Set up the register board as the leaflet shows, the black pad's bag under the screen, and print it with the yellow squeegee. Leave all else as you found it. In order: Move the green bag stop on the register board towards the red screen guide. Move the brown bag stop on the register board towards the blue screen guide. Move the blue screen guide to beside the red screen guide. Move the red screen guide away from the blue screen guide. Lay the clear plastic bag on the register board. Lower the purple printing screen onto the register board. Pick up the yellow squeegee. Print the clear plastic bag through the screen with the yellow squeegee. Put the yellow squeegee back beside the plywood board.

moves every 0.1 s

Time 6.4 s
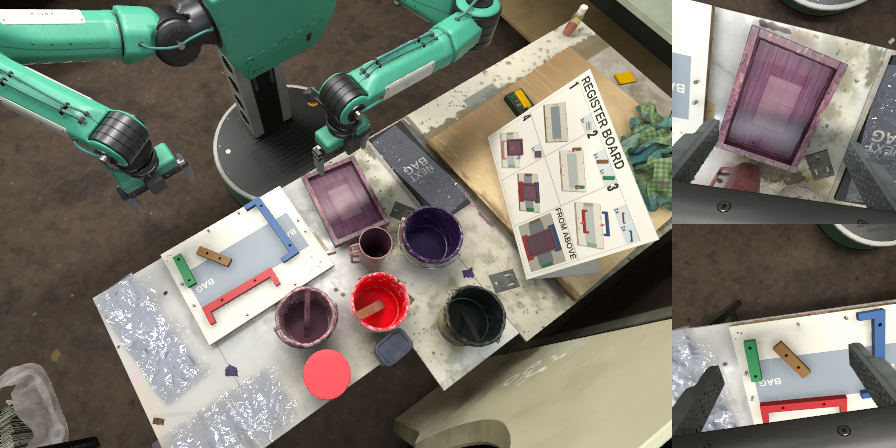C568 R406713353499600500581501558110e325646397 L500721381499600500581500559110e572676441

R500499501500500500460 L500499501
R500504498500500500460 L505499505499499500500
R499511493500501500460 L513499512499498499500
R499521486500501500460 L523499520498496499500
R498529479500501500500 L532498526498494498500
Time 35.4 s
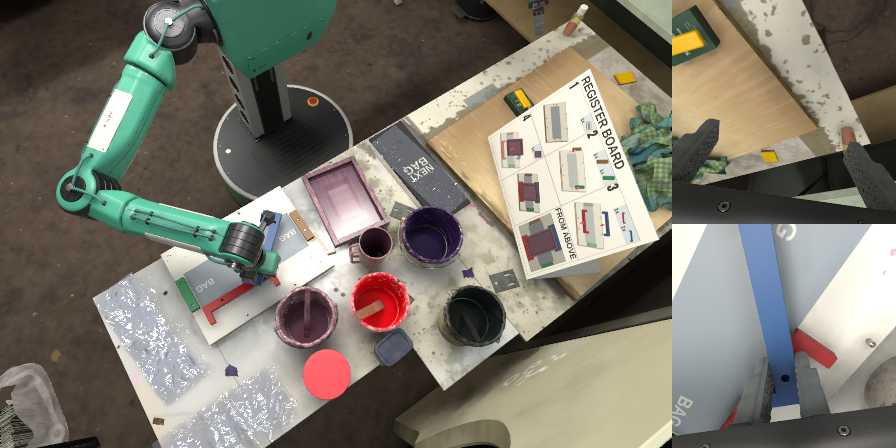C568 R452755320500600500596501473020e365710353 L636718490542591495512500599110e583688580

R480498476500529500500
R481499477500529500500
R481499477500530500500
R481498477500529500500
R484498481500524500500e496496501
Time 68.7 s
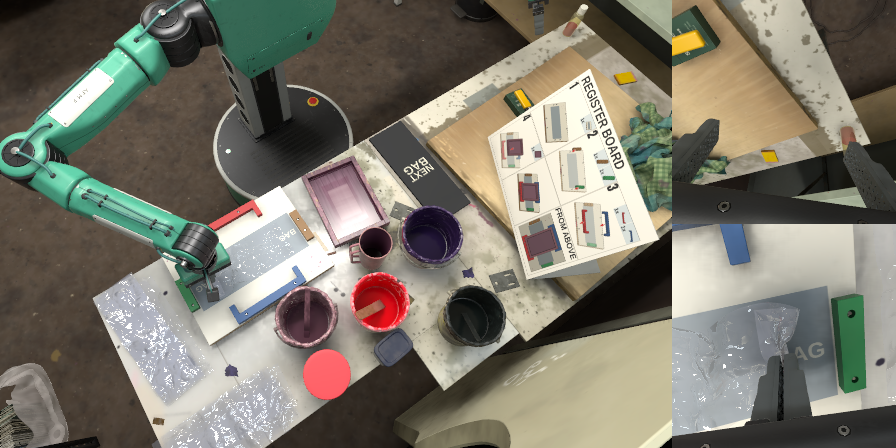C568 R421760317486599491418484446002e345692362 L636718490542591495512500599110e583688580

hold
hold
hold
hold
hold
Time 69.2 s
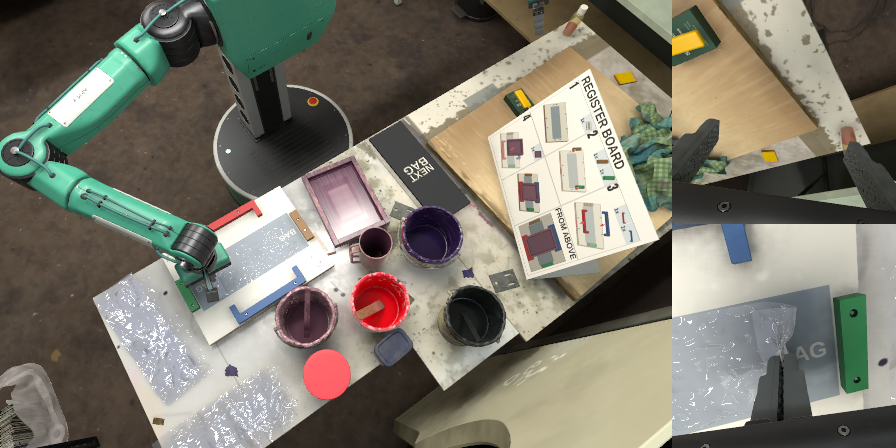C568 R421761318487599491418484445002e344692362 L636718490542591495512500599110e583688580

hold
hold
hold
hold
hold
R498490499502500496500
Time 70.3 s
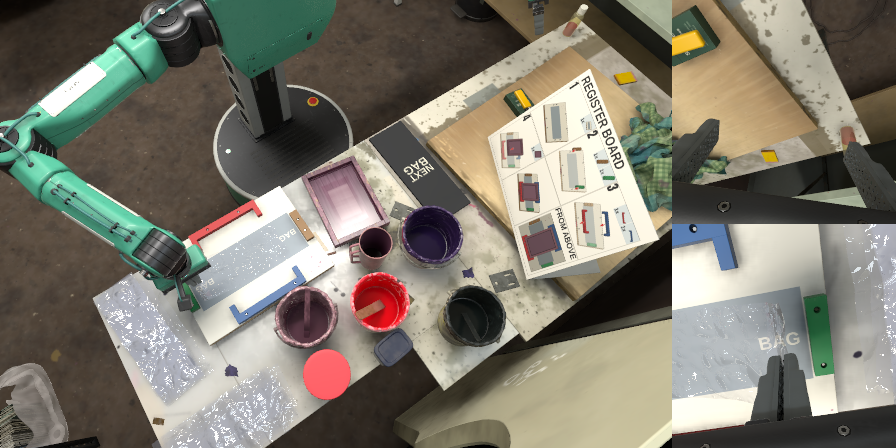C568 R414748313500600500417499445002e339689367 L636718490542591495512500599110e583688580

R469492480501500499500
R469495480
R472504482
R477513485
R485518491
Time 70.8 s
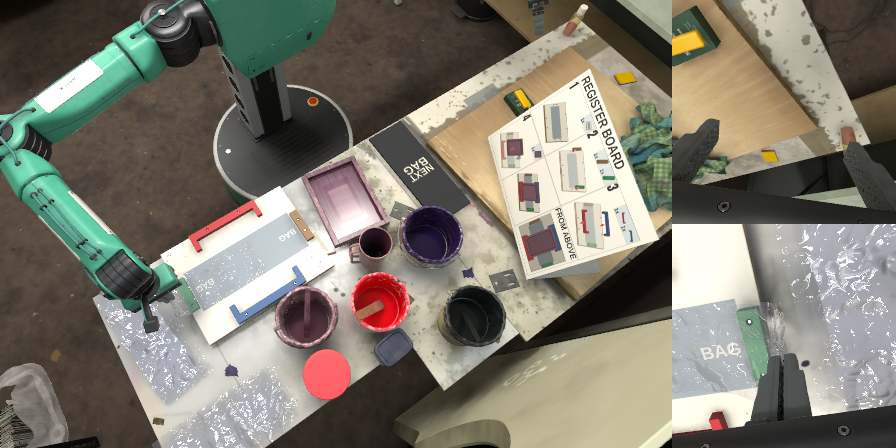C568 R401751304500600501417500445002e335689370 L636718490542591495512500599110e583688580

R493516496
R498510500
hold
hold
hold
R505504504
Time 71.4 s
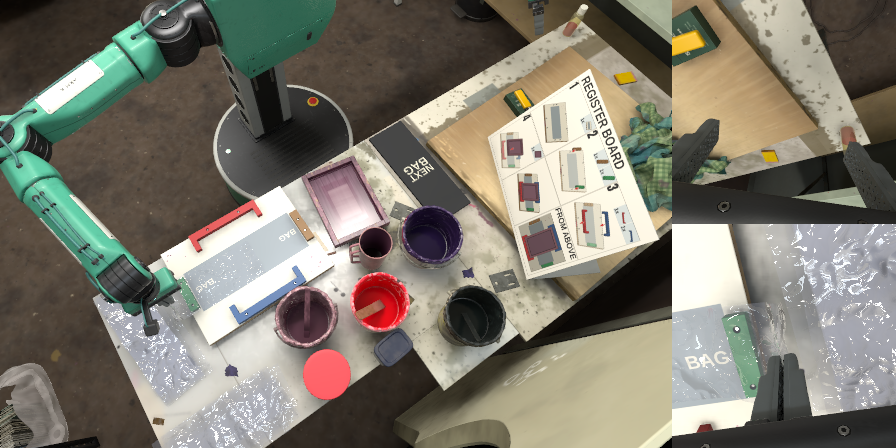C568 R400754303500600500417500445002e335690370 L636718490542591495512500599110e583688579

R510508507500499500500e502498496
R514507510
R517501512
R518500514
R519500514500499499500
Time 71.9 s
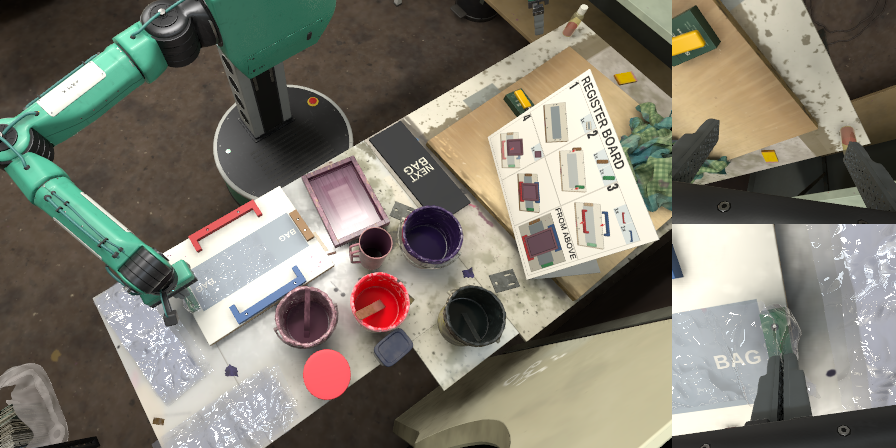C568 R408757309500600500417500444002e337690369 L636718490542591495512500599110e583688579

R518502513
R517503513500499500500
R515506511
R512508509
R511507508
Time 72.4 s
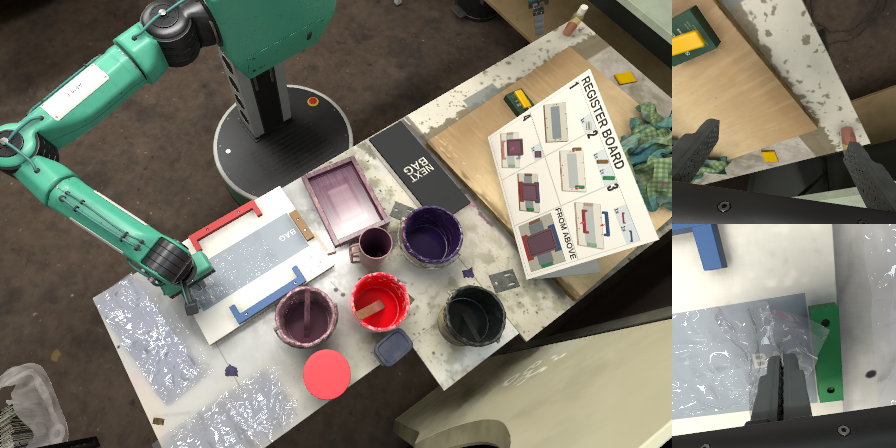C568 R416760314500600500418500443002e339691366 L636718490542591495512500599110e583688579

R513503509
R514500510
R513499510
R507499506
hold
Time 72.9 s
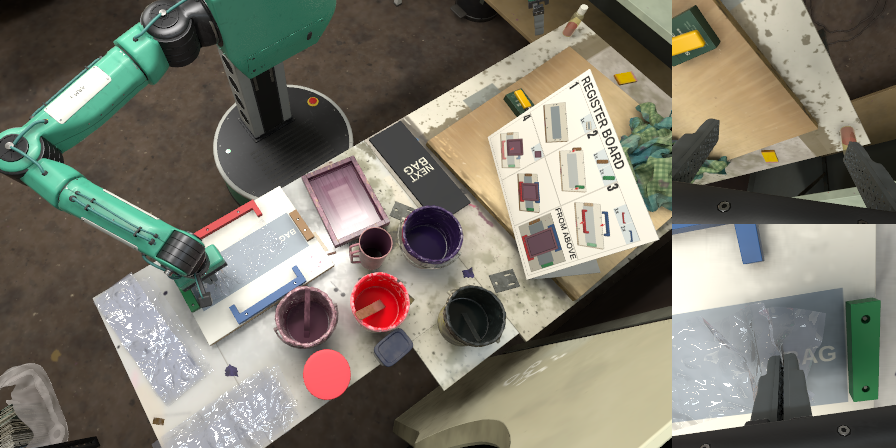C568 R422761318500600500418500443002e342691364 L636718490542591495512500599110e583688580

hold
hold
hold
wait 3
R500499501500500500532
hold
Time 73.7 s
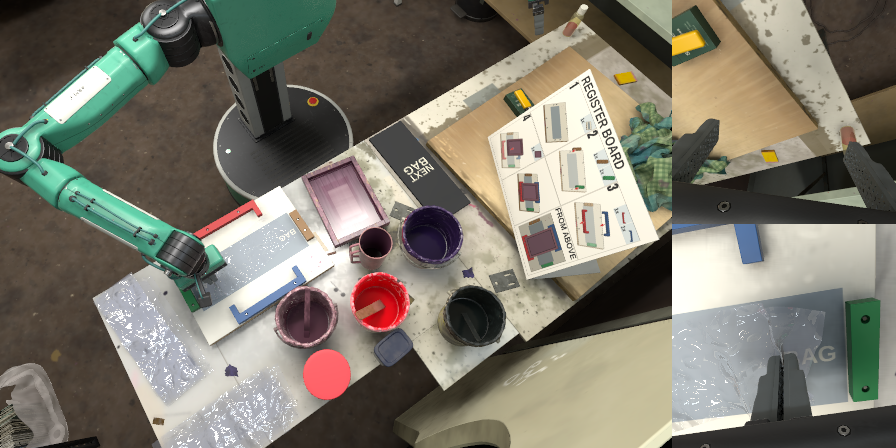C568 R422761318500600500418500443005e342691364 L636718490542591495512500599110e583688580

hold
hold
R499495500
R499486500
R502479503500499500540
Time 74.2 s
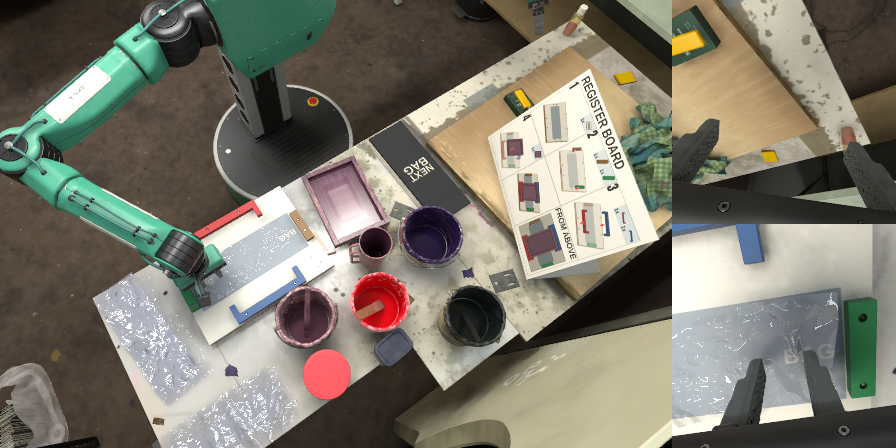C568 R422758318500600500418500443034e341691365 L636718490542591495512500599110e583688580

R509476509500497500540
R518481516500495500540
R527492523500493500523e512497490
R532503528500492500500
R533506528500492500500
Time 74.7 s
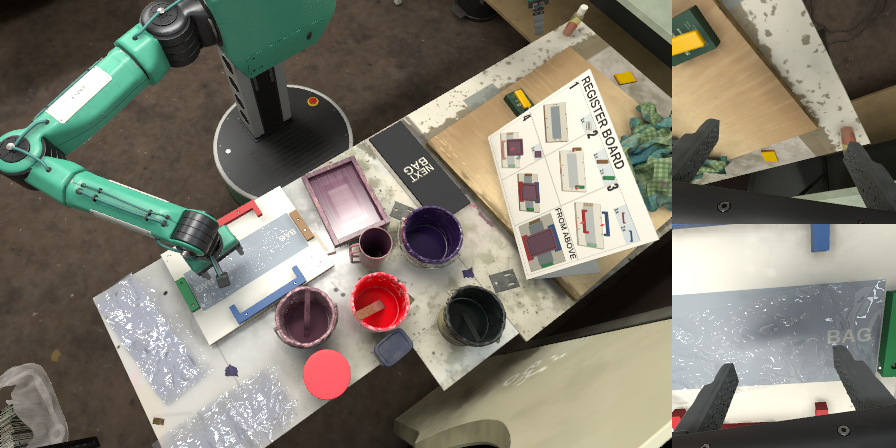C568 R433752327500600499424500435084e346690361 L636718490542591495512500599110e583688580

R529506525500493500500
R521504518500494500500
R513502511
hold
R501500502
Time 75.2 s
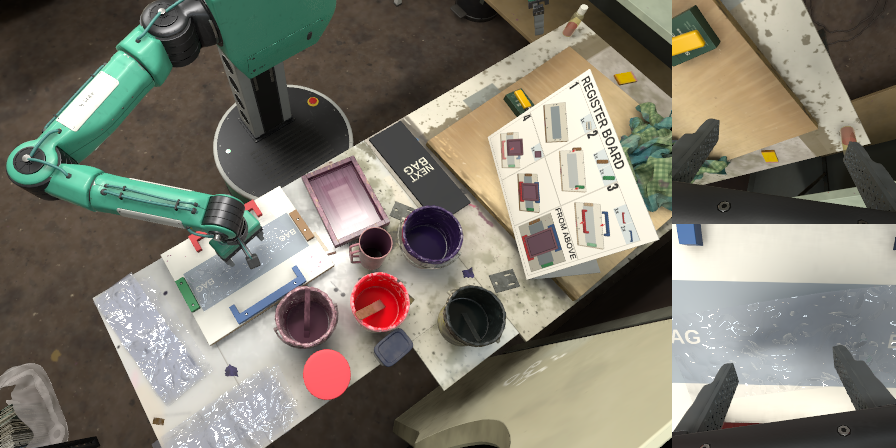C568 R443754335500600499430499429084e352691357 L636718490542591495512500599110e583688580

hold
R499499501
hold
hold
R499499500
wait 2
R499507501
R499514502500502500500
R500517503
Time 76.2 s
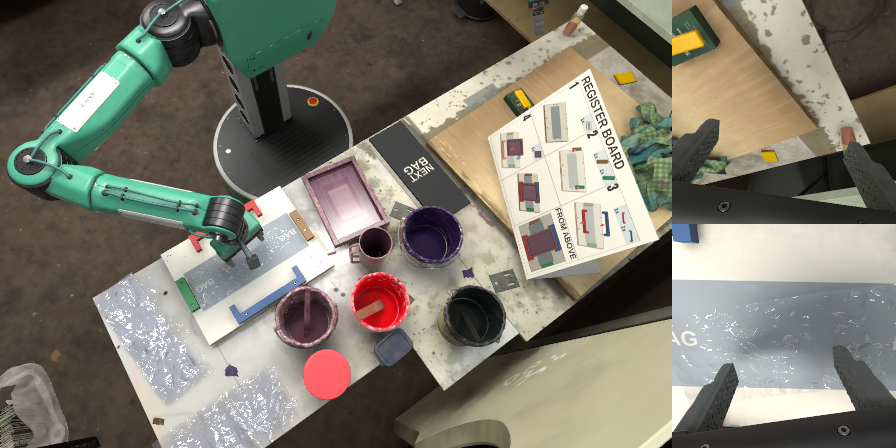C568 R443757335500600500429500430084e352692357 L636718490542591495512500599110e583688580

R500515502500502500500
R500512501
R500510501
R503506501500503500500
R507502501500507500500
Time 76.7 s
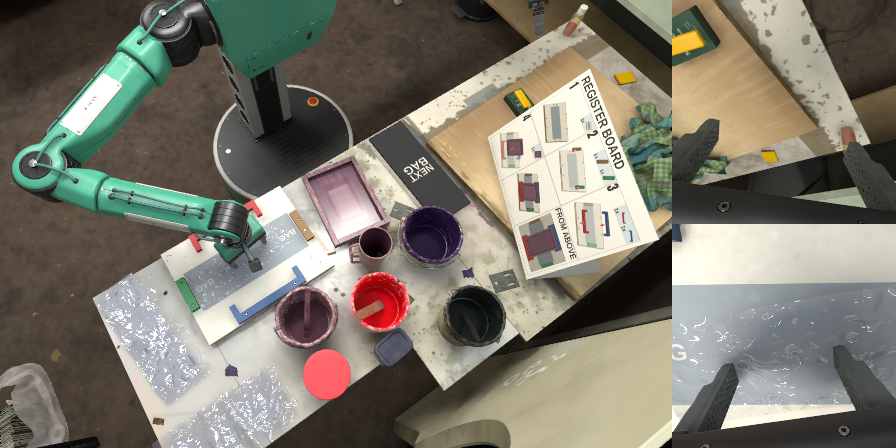C568 R443763336500600499427499432084e353694356 L636718490542591495512500599110e583688580

R509502501501508499500e509500495
R509502502501508499500e509499495
R509502502501508499500
R509502502501508499500
R505502502501505499500
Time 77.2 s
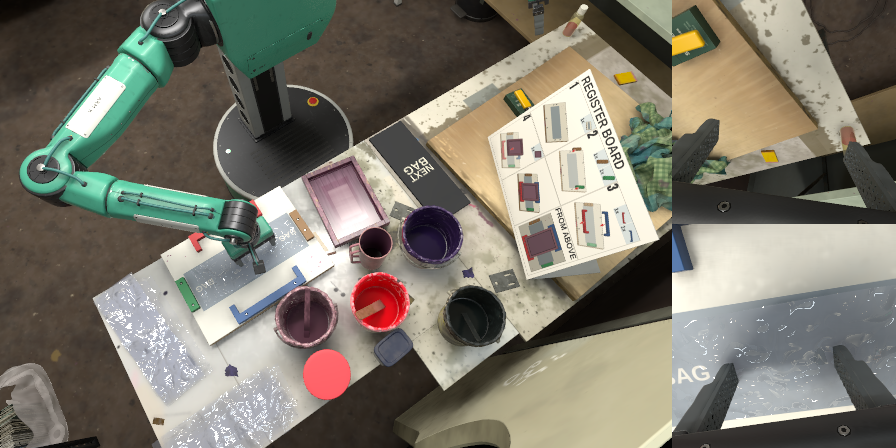C568 R448763336499600499417499444084e358694354 L636718490542591495512500599110e583688579

R502502502501502499500
R500502501
hold
R499501501
R499493501
R501484502501500499460
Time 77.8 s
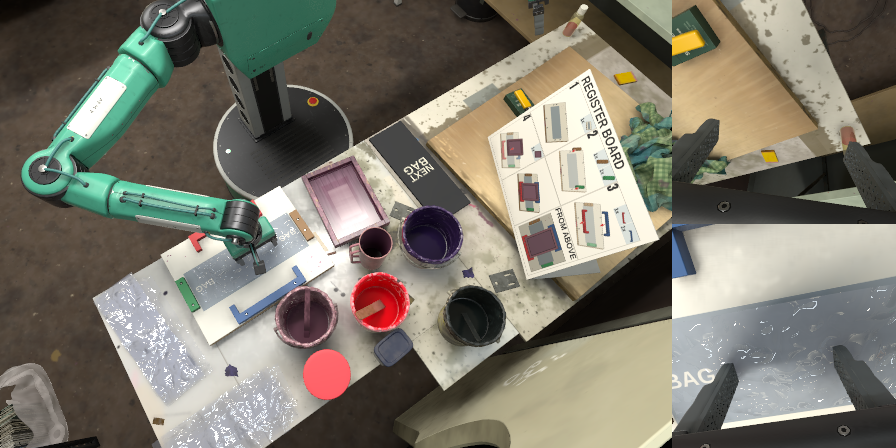C568 R449762336500600500416500445084e358694354 L636718490542591495512500599110e583688580

R507475507500501499460
R515472513500502500460
R526482522500503500500
R536495528501504500500
R540503532501504500500e541501484
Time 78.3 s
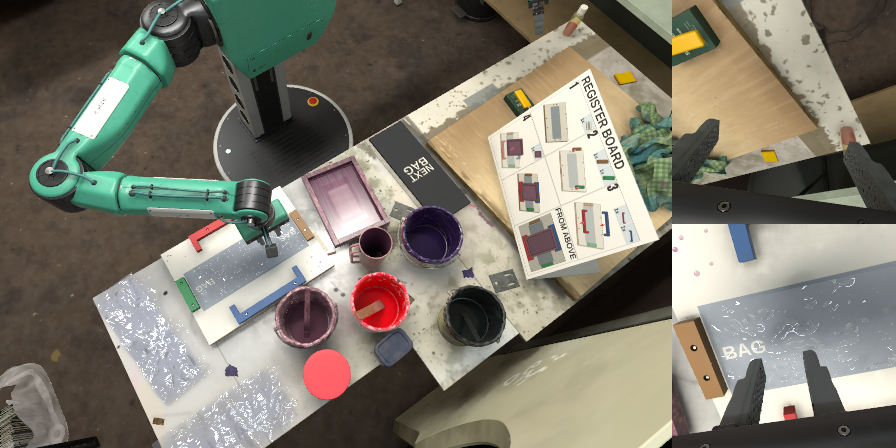C568 R460753345500600500414500449034e366693350 L636718490542591495512500599110e583688580

R540503532500504500500
R539502532500505500500
R538503532500505500500
R536503529500504500500
R531503525500503500500
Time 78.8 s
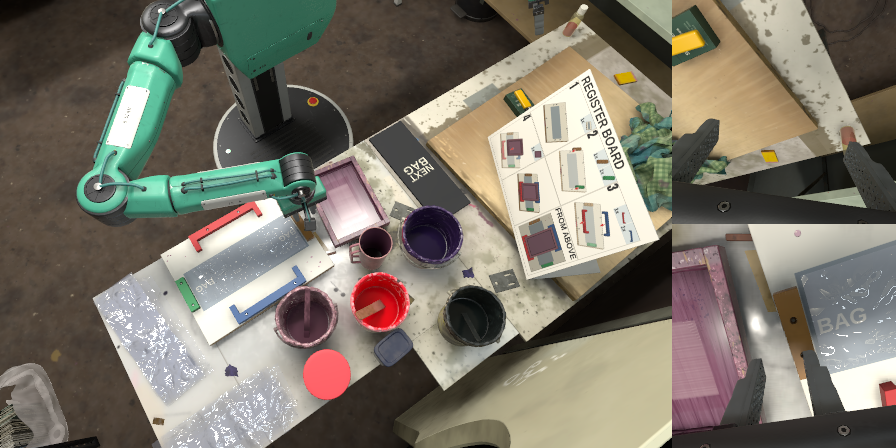C568 R480755361500600500410500456034e389695344 L636718490542591495512500599110e583688580

R523502519
R515501513500502499500
R507500506
hold
hold
hold
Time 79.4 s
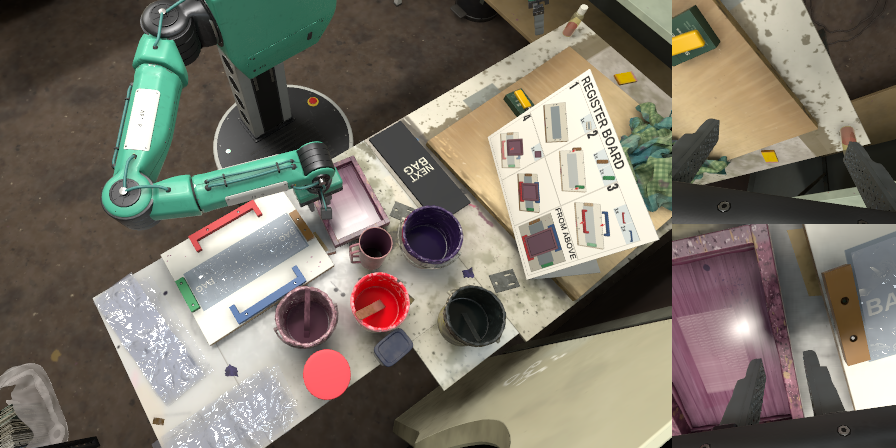C568 R488755366500600500409500458034e397696343 L636718490542591495512500599110e583688580

hold
R499505500
R500512499
R500518498501499500500
R500519498
R499516500500500500500e501504500
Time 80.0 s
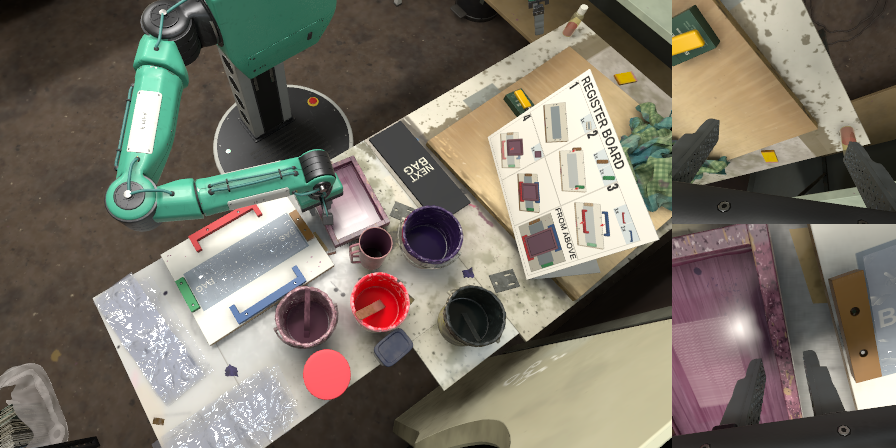C568 R488762366500600501409500458034e398699343 L636718490542591495512500599110e583688580

R499512501
R499506500
hold
hold
R499499500500500500466
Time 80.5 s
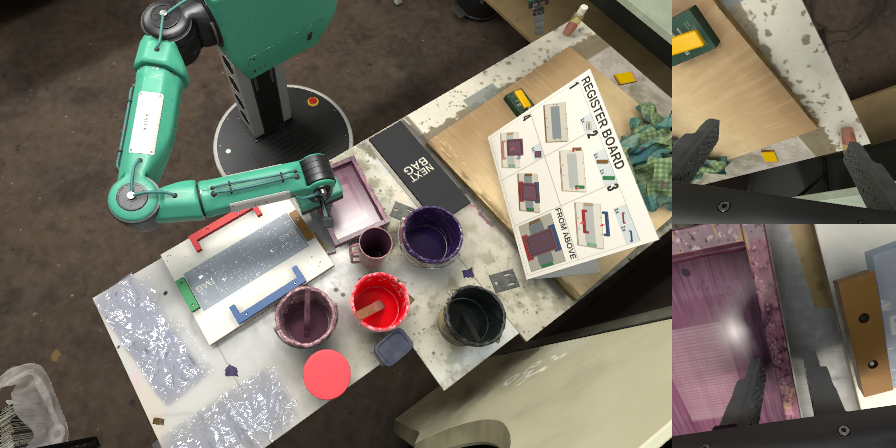C568 R488766366500600500409500458034e398700343 L636718490542591495512500599110e583688580

hold
hold
hold
R499498500
R499490500
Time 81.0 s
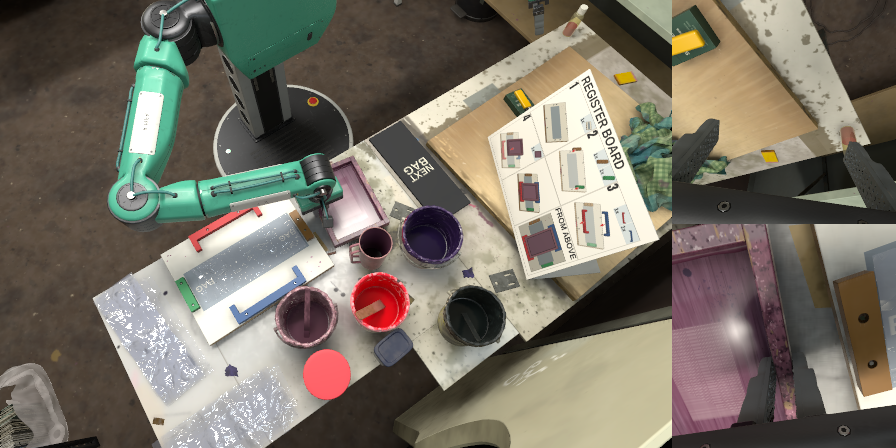C568 R488765366500600500409500458016e398700343 L636718490542591495512500599110e583688580

R499479500
R497469500
R493465497500499500500
R481473489500496499500
R468485480500494499500
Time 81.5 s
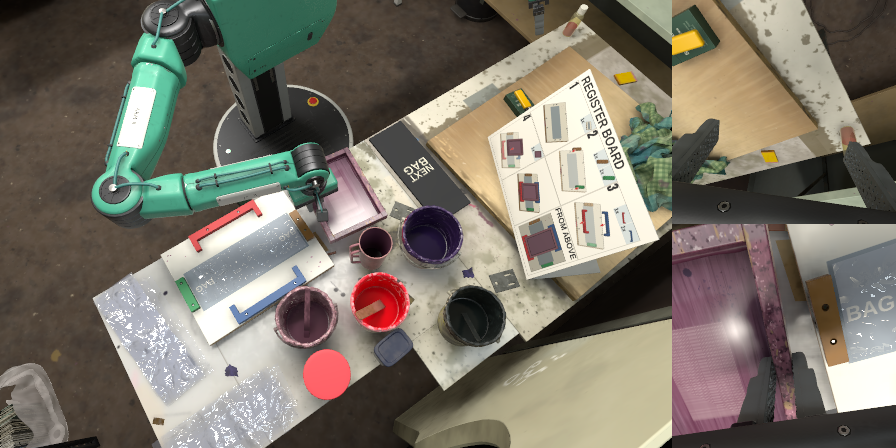C568 R483752363500600500411500455016e394694343 L636718490542591495512500599110e583688580

R459494475500494499500
R457497474500494500500e455495510
R458499473500494500500e457494511 Le500497499
R459500472500495500500e459496513
R460501471e461499514
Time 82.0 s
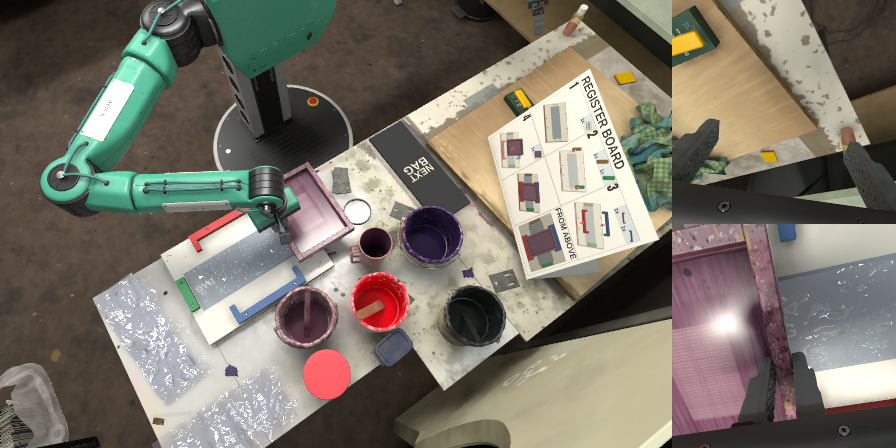C568 R462751348500600500416500446015e370692348 L636718490542591495512500599110e583687580

R460499470500499500500e464497515
R460500469e465498516
R461500469e468498516
R461500470e473497515
R461501470499499499500e476496515
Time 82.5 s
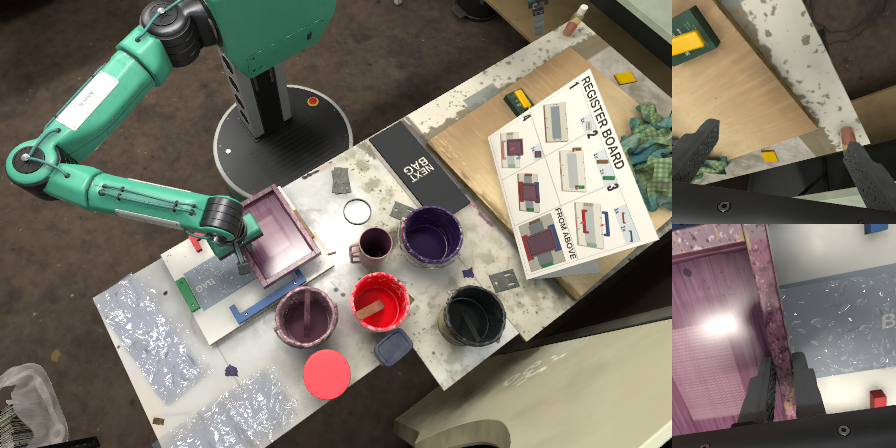C568 R441752332500600500417500445015e353690357 L636718490542591495512500599110e583687580

R463504472e478500515
R466507475e483501512
R473508481e489499508
R482505487e492500506
R491502494
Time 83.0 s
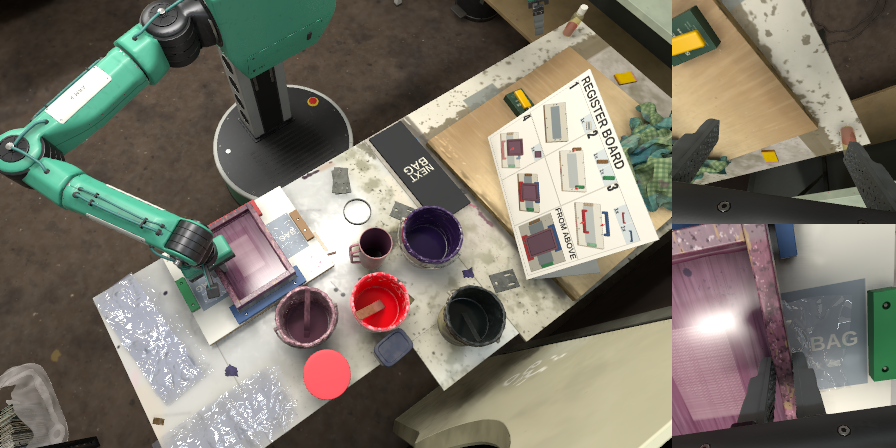C568 R427755322500600500417500444015e344690363 L636718490542591495512500599110e583687580

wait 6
R500499501
hold
hold
hold
R501502499
R501506498
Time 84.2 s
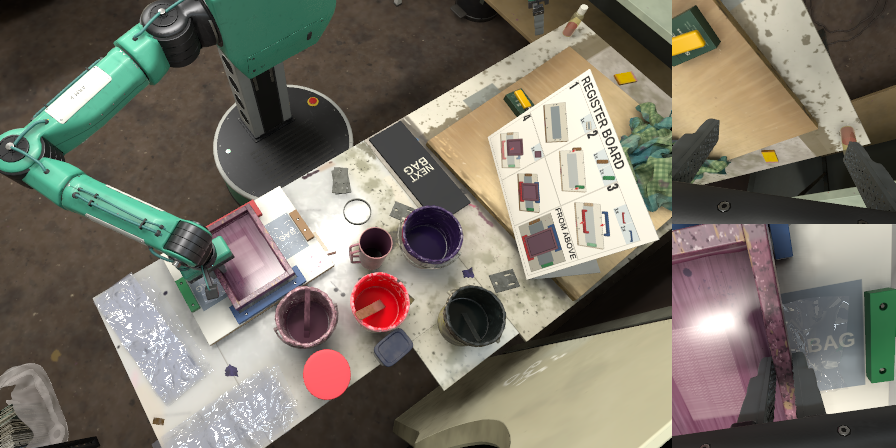C568 R427756321500600500417500444015e344690363 L636718490542591495512500599110e583688580

R501508499
R500507501
R500507501
R499507501
R499507501
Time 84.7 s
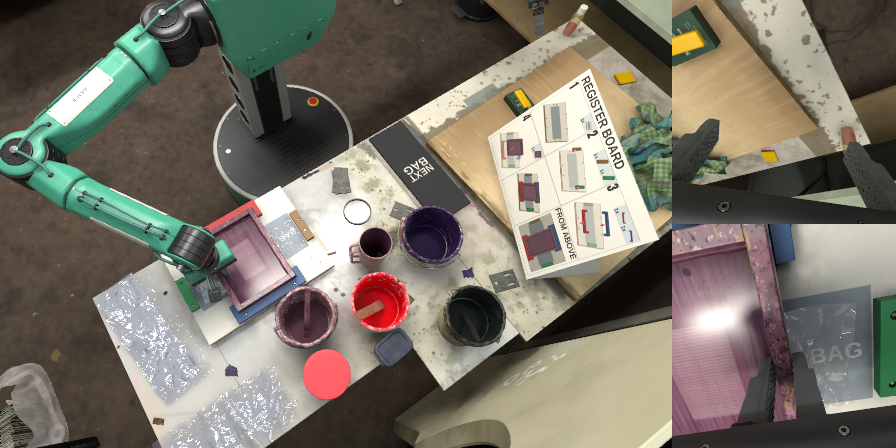C568 R428760321501600500417500444016e344691362 L636718490542591495512500599110e583688580

R499508501
hold
hold
hold
hold
R499502502
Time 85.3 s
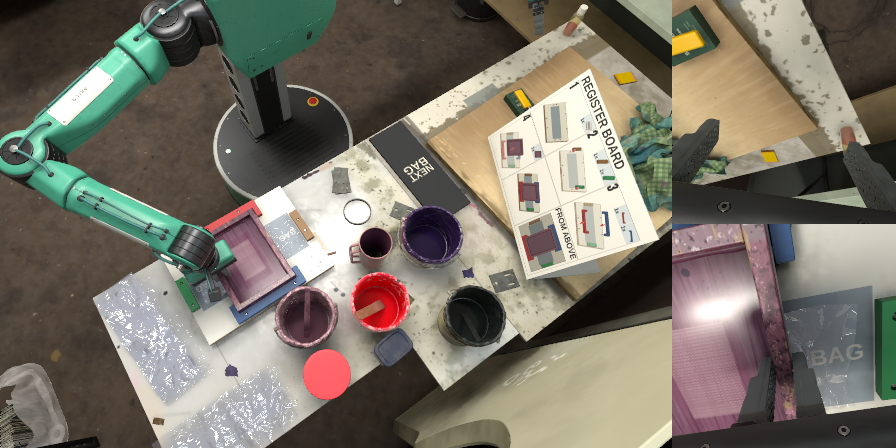C568 R428761321501600499417500444016e344692362 L636718490542591495512500599110e583687579

R499499502
R498498503
hold
R499500502
R500503501
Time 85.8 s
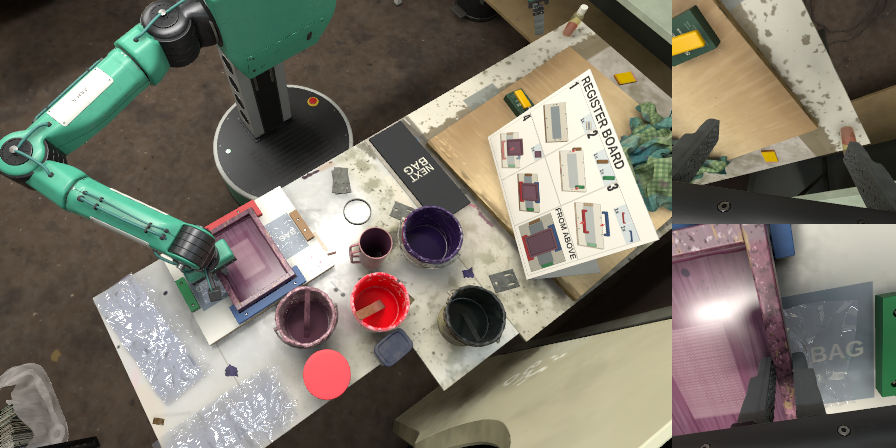C568 R427761322500600500417500444016e344692363 L636718490542591495512500599110e583688580

R500505500
R500505500
hold
hold
hold
hold
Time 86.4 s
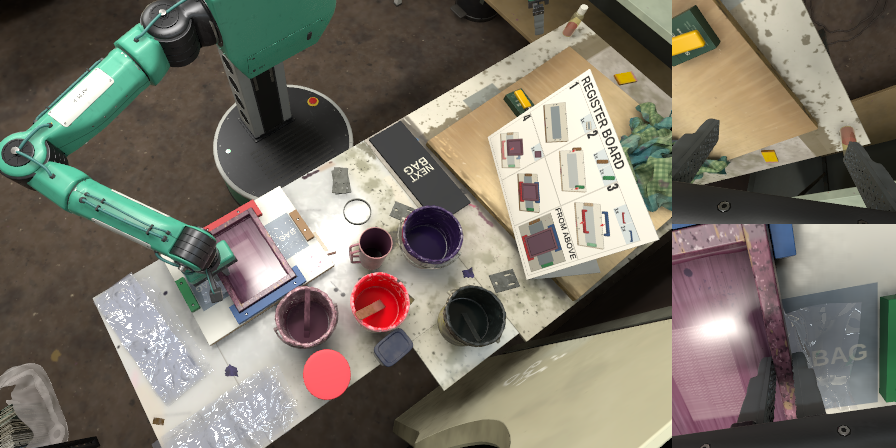C568 R427762322500600500417500444015e344692362 L636718490542591495512500599110e583688580

R499501500500500500519
hold
hold
hold
R499499501 L500499500500500500460
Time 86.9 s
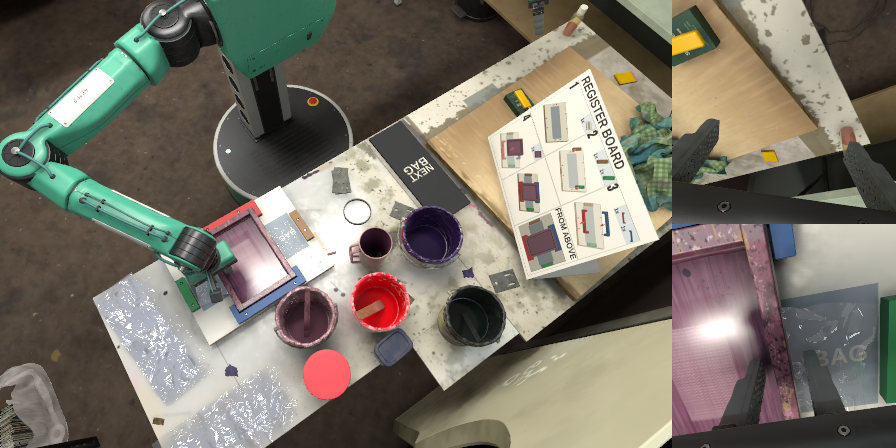C568 R427762321500600501417500444035e345692362 L636718490542591495512500599110e583688580

R499492501 L502501497500499501460
R499483501499501500540 L504503494500498502460
R495472503499504500540 L507504491500497503465
R488467506500509500540 L510505488500497504500
R476470510501517500540 L512507484500496505500
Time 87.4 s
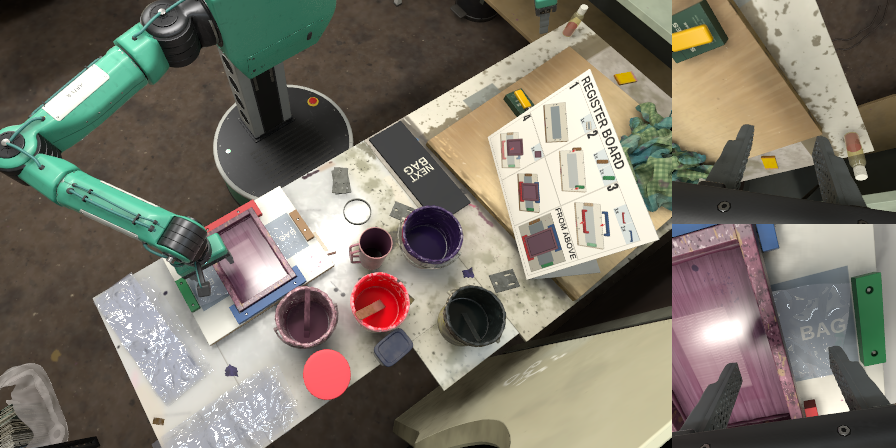C568 R424751323500600500412500452087e341690365 L640720485537593497508500600052e587687575

R466478515501525500533 L514509481500495506500
R460483518500529500500 L516510479500495507500
R460485519500529500500 L517510479500495507500
R460485518501529500500 L518510478500494507500
R460484518501529501500 L518511478500494507500
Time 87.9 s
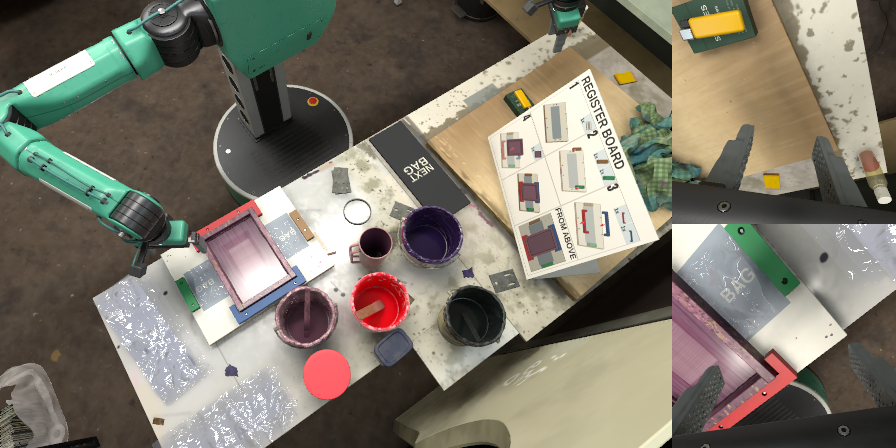C568 R404742332501600500400501502110e326687381 L649726474525597500498500600052e596686560

R460484518501529501500 L516510479500495506500
R461485518501529500500e477500536 L514508482500496505500e511496473
R463486517501527500500 L511506485499496505500
R467488515500524500500 L510504487499497504500
R475490512500518501500 L507504491499498503500
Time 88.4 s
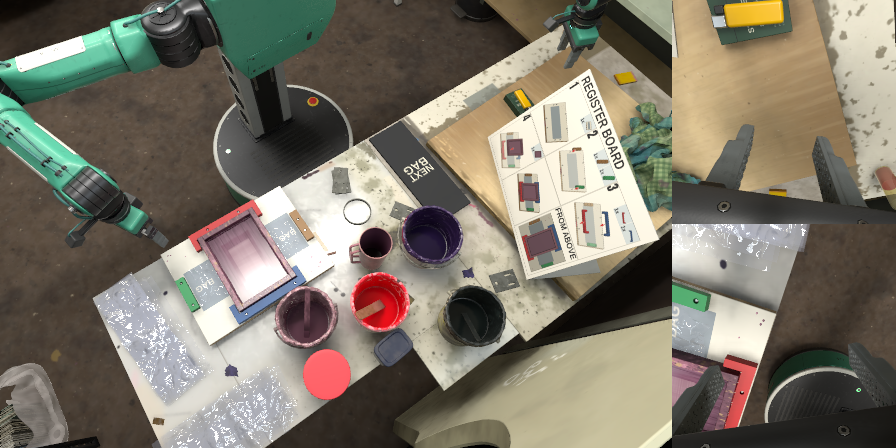C568 R385735340501600500413501549110e314686400 L655731465515599501491500600052e601685546

R483493508501513501500 L505503494500498501500
R491496504 L503501497
R497499502500502500500 L501500499500500500500
hold
L499499501
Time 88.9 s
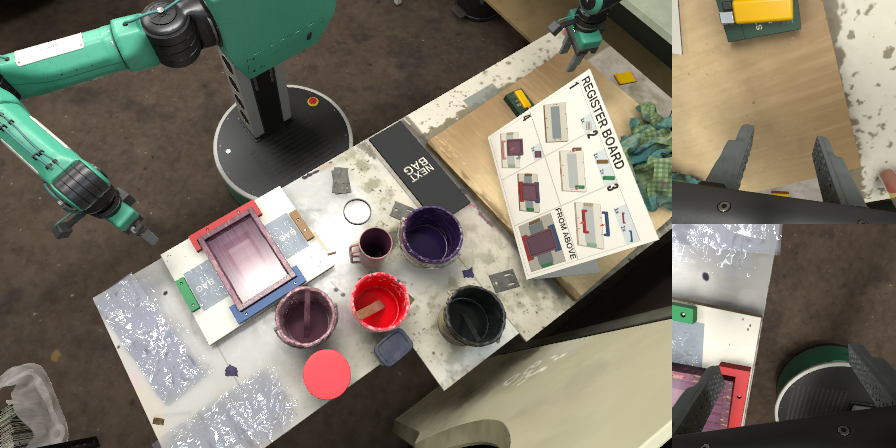C568 R382734342500600500417500556110e312686404 L656731464514599502490500599052e602685544

R499499500
B500507500
B501518500
B502532500
B502543500
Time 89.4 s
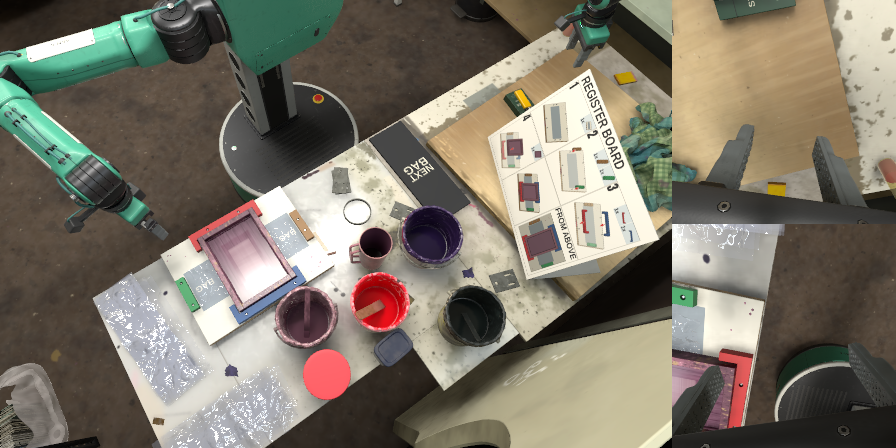C568 R389734347500600500417500556110e318686408 L664731468514599502490500599052e608685547

B502553500
B503560500
B503564500
B503565500
B503564500
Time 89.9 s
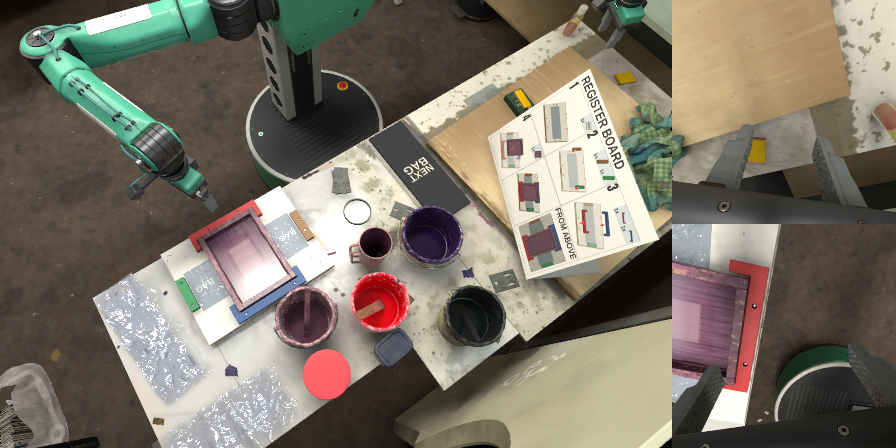C568 R416734365500600500417500556110e344686425 L691731486514599502490500599052e634685564

B503560500
B502552500
B502542500
B502531500
B501518500
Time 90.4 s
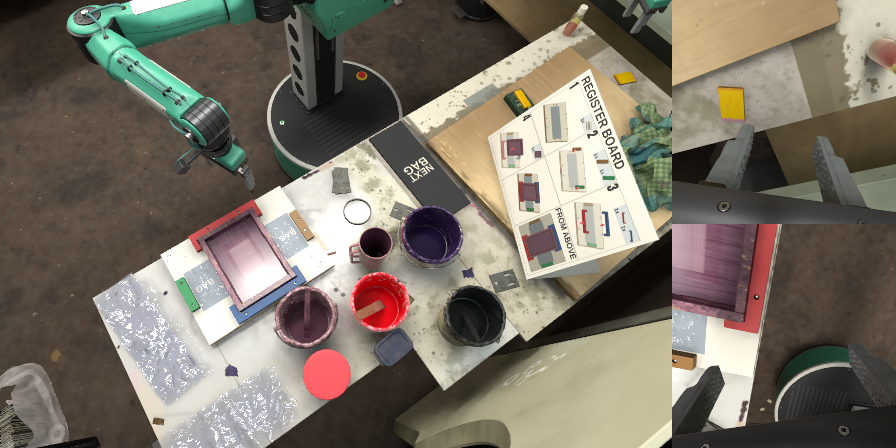C568 R436734377500600500417500556110e365686439 L710732499514599501490500599052e655685578

hold
hold
hold
hold
hold
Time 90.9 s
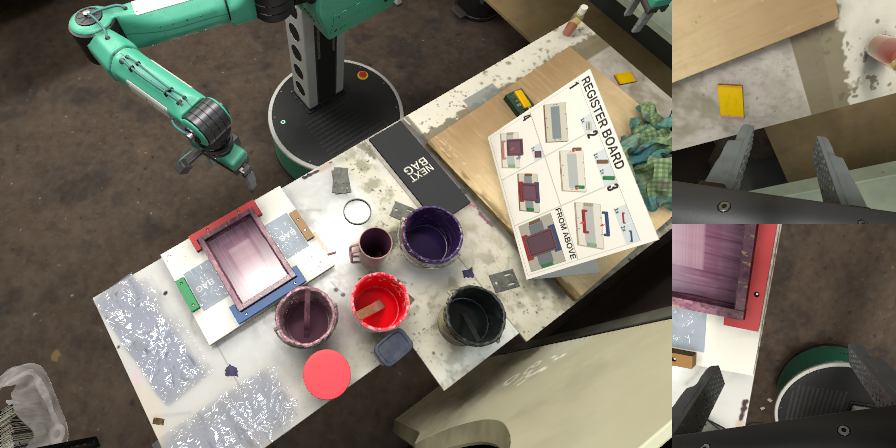C568 R436734377500600500417500556110e366686440 L710731499514599502490500599052e656685579

L505505496500499501500
L510511489499498503500
R499500500 L517519481499496505500
L523525476499495506500
L526531473499494506500
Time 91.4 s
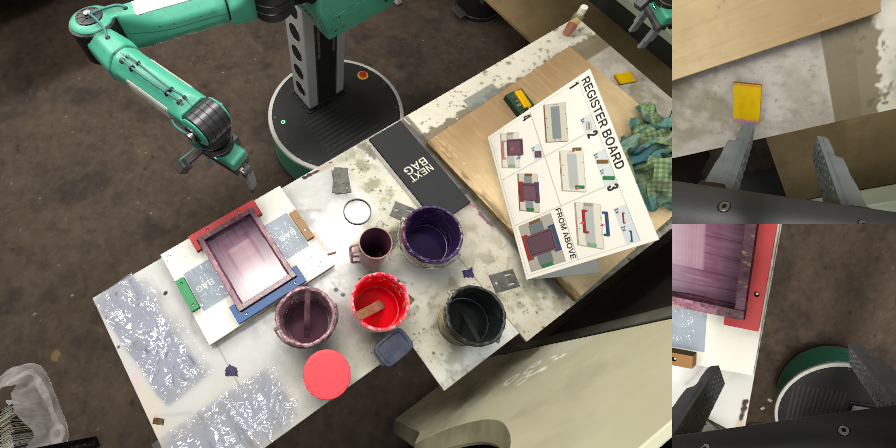C568 R436734377500600500417500556110e366686440 L718741490506600501484500599052e659687567

L526534473499494506500
L521535477499496504500
L515535483499498502500
L509529490
L505520495
